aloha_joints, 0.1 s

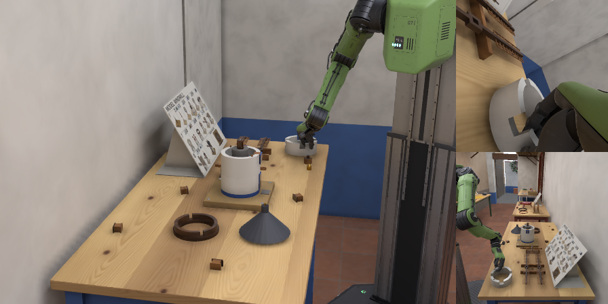R joints -51 36 107 -99 120, -19 -449 848, -45 -3 -89, -29 -94 17, 10, tips 15 33 124, 23 58 125, 7 59 125, -10 41 58. Torso joints 853. Base. Camera 1884 894 1643, -69 -65 -34, -68 73 0
[-0.889, 0.635, 1.862, -1.727, 2.098, 0.10, 0.015, 0.033, 0.124, 0.023, 0.058, 0.125, 0.007, 0.059, 0.125, -0.010, 0.041, 0.058, 0.853, 0.000, 0.000, 0.000]

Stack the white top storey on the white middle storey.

[-0.881, 0.629, 1.846, -1.719, 2.093, 0.00, 0.018, 0.053, 0.117, 0.021, 0.048, 0.122, 0.005, 0.049, 0.121, -0.010, 0.041, 0.058, 0.873, 0.000, 0.000, 0.000]
